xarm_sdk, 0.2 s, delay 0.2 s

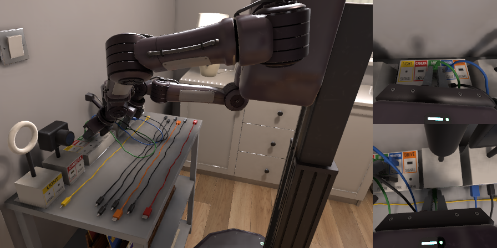R 590 -126 49, 42 0 -91, 0 -100 0, 11. L 672 9 66, 69 -9 -72, -13 -99 0, 11. Base. Camera 125 759 567, 19 -87 -45, -97 -24 5
right.set_servo_cartesian([590.1, -126.2, 49.1, -179.8, -24.8, -0.2])
right.set_gripper_position(83)
left.set_servo_cartesian([672.2, 9.0, 66.2, -179.9, -44.3, -7.3])
left.set_gripper_position(83)
base.move(0.0, 0.0, 0.0)

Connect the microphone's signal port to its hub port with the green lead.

right.set_servo_cartesian([587.0, -126.5, 49.9, -179.8, -25.0, -0.2])
right.set_gripper_position(199)
left.set_servo_cartesian([672.5, 8.5, 66.9, -180.0, -44.1, -7.3])
left.set_gripper_position(198)
